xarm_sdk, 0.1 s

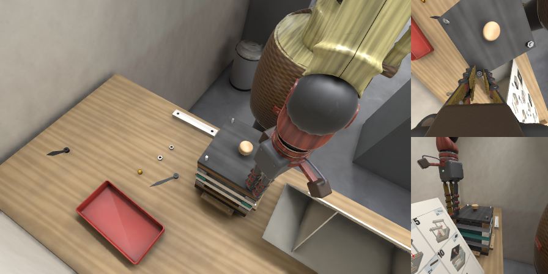R 549 75 197, 0 0 -100, -92 39 0, 20. Base. Camera 813 66 695, -48 -27 -83, -60 80 8
arm.set_servo_cartesian([548.6, 74.6, 197.0, 180.0, -0.3, -112.9])
arm.set_gripper_position(126)
base.move(0.0, 0.0, 0.0)

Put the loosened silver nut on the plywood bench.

arm.set_servo_cartesian([548.9, 74.0, 196.3, 180.0, -0.3, -122.0])
arm.set_gripper_position(55)
